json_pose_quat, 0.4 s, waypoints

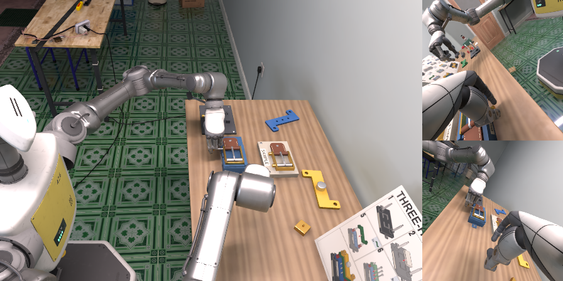R 652 35 136, 5 16 -98, 29 94 17, 8, tips 17 33 123, 18 68 124, 7 47 80, -11 43 71. L 561 300 46, 6 -2 -100, -5 100 -2, 5, tips 16 -35 134, 18 -63 136, 7 -48 68, -11 -47 60. Base. Camera 473 -526 870, 8 72 -69, 100 -4 7
{"right": {"position": [0.652, 0.035, 0.136], "rotation": [0.014, 0.148, 0.985, 0.086], "gripper": 0.008, "thumb": [0.017, 0.033, 0.123], "index": [0.018, 0.068, 0.124], "middle": [0.007, 0.047, 0.080], "ring": [-0.011, 0.043, 0.071]}, "left": {"position": [0.561, 0.300, 0.046], "rotation": [0.029, -0.025, 0.999, -0.009], "gripper": 0.005, "thumb": [0.016, -0.035, 0.134], "index": [0.018, -0.063, 0.136], "middle": [0.007, -0.048, 0.068], "ring": [-0.011, -0.047, 0.060]}, "base": [0.000, 0.000, 0.000]}

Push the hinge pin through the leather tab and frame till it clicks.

{"right": {"position": [0.653, 0.035, 0.136], "rotation": [0.011, 0.146, 0.986, 0.084], "thumb": [0.017, 0.034, 0.123], "index": [0.018, 0.067, 0.123], "ring": [-0.011, 0.044, 0.070]}, "left": {"position": [0.556, 0.300, 0.046], "rotation": [0.025, -0.025, 0.999, -0.010], "index": [0.017, -0.066, 0.136], "middle": [0.007, -0.047, 0.074], "ring": [-0.011, -0.043, 0.069]}}
